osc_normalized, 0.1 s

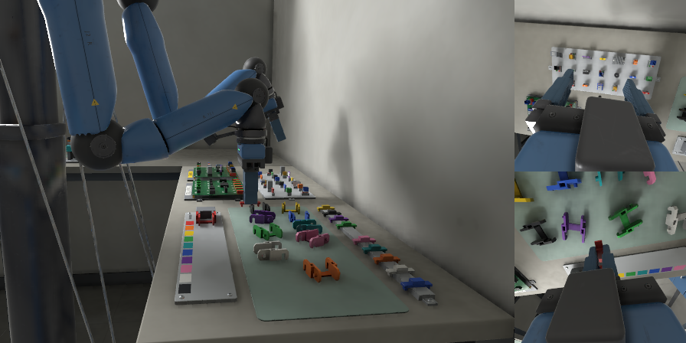R 389 -69 71, 1 0 -100, 11 -99 0, 12. L 492 391 182, 39 16 -91, 3 -99 -16, 94. Base. Camera 368 -916 278, 4 98 -17, 100 -4 2

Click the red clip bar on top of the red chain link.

[-0.132, 0.030, -0.004, 0.000, 0.000, 0.000, 1.00, 0.000, 0.000, 0.000, 0.000, 0.000, 0.000, -1.00, 0.000, 0.000, 0.000]
